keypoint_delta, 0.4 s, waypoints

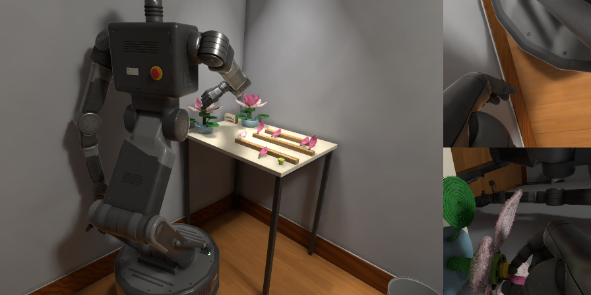R -90 349 1514, -65 73 22, -39 -7 -92, 9, tips 16 29 125, 15 62 126, 7 44 71, -10 40 65, -22 40 58. L -565 841 1034, -34 73 -59, -24 -67 -70, 96, tips 15 12 123, 21 -106 124, 4 -106 125, -13 -107 122, -28 -104 102. Base. Camera 1256, 1 36 93, 100 -3 0

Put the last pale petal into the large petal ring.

R507493498498500495501500504t499502500i500500500m499500504r500500501l501499501 L501500499501499500498499501 B500500500
